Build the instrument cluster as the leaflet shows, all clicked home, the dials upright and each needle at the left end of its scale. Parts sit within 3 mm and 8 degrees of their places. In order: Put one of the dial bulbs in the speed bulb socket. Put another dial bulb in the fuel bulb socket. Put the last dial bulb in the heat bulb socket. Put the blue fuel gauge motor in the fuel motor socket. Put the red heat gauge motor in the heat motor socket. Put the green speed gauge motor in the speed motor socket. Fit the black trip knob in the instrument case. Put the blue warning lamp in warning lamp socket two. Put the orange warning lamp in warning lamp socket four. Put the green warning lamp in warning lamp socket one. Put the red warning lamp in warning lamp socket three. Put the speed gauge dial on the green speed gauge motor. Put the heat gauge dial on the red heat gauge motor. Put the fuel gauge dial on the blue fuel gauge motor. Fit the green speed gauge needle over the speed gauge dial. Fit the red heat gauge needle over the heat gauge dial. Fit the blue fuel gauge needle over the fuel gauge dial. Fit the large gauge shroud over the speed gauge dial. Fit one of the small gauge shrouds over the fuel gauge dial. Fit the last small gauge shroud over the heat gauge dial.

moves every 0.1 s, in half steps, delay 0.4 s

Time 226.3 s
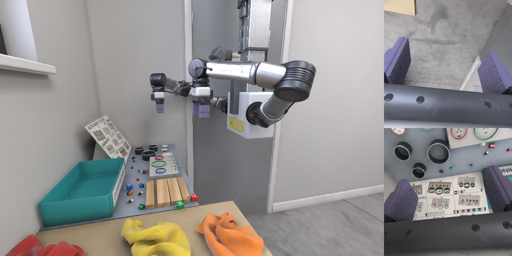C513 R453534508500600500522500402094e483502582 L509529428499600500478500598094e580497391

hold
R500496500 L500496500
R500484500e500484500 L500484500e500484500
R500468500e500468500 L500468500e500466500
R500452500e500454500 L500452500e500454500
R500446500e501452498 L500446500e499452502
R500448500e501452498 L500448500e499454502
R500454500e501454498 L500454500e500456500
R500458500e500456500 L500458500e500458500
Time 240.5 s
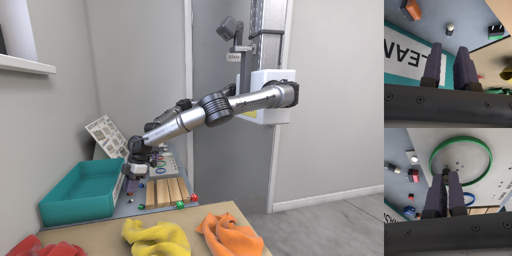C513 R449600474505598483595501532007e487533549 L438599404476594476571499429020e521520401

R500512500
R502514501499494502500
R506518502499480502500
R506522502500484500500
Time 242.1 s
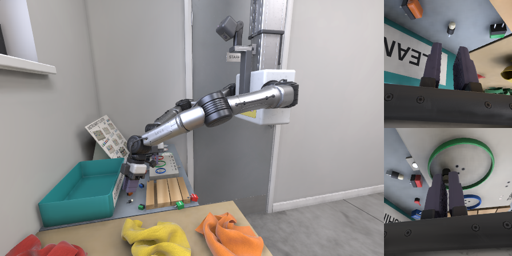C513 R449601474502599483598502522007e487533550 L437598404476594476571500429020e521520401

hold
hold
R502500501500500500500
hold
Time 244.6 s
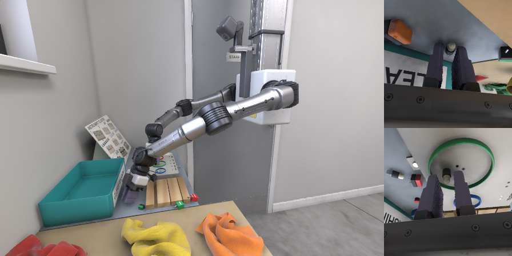C513 R449601474502598483598502522019e487534550 L435609401464587465570500428011e521527403

R504484501501500498500 L500496500
R504468501 L502492501
R502456501 L512486503
R500460500 L522484504
R501474498 L534490506
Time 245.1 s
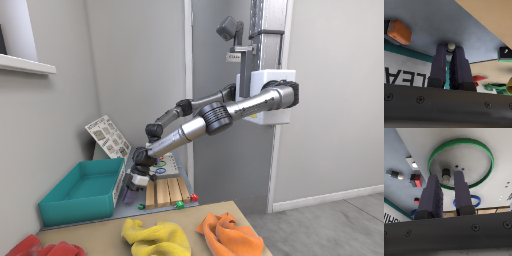C513 R449600474502598483598502522019e487533550 L435609401464587465570500428009e521527403

L536500506
L526510504
L512514503
R499500502 L502512501
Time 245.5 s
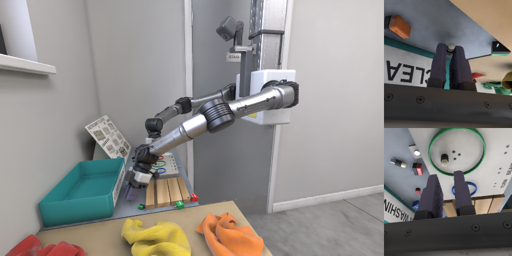C513 R450593474502598483598502522019e486529552 L439606402464587465570500428009e523523399

L500508500
hold
L500502500
hold
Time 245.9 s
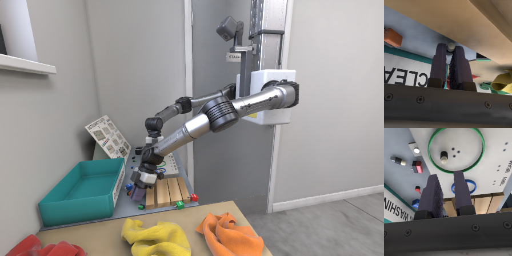C513 R450593473502598483598501522019e486529552 L443608403464587465570500428009e524523397

hold
L500500500500500500511
hold
hold
hold
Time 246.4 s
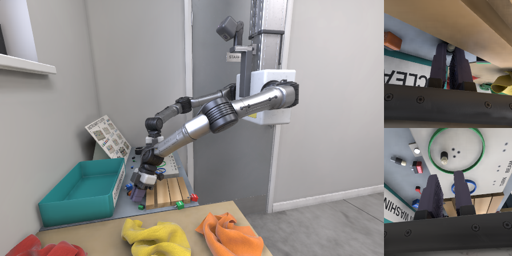C513 R450593474502598483598501522019e486529552 L443609403464587465570500428009e524524397

hold
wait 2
L500492500
L500484500501500498500
L500468500507498492500
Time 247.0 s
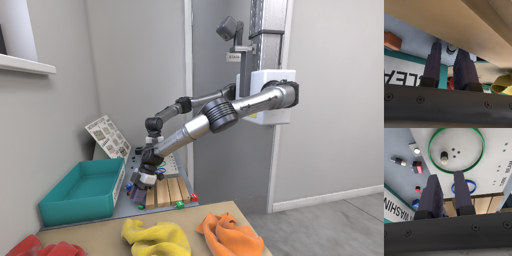C513 R450593474502598483598501522019e486529552 L443609403464587465570500428020e524524397

L501456502518498482500
L503456505529500471500
L507468506534500464500
L507488506527500473500
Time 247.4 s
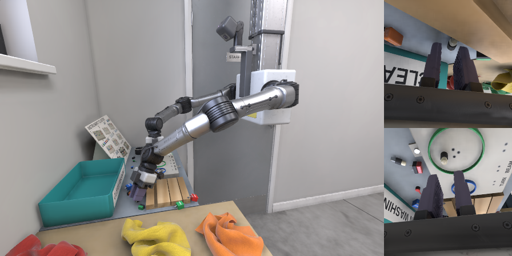C513 R450593474502598483598501522019e486529552 L443605403466588466570500429020e524522396

L504502507515500484500
hold
hold
L499502498
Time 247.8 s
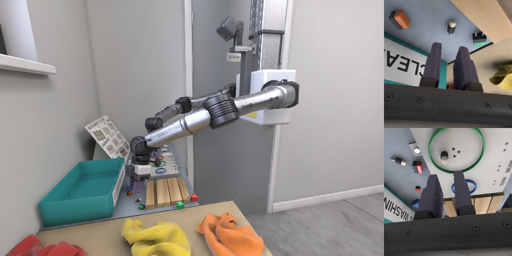C513 R450593474502598483598501522019e486529552 L444599404485598485570500429020e524521396

hold
hold
L493512489502502501500
L483524480
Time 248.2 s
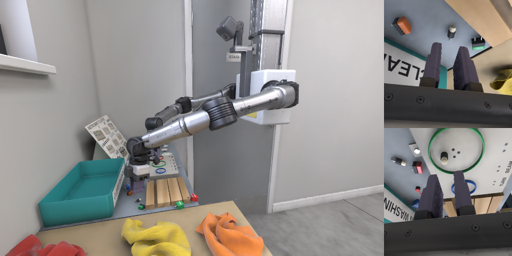C513 R450593474502598483598501522019e486529552 L444599404488599488570500429020e524522397

L480540475500502500500
L480546482499502502500
L489540488499502502500
L495526494499502502480
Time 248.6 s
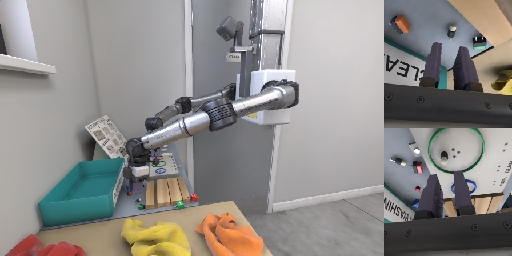C513 R450593474502598483598501522019e486529552 L443601402488599488570500428020e523523398

hold
hold
L499500502
R500500500
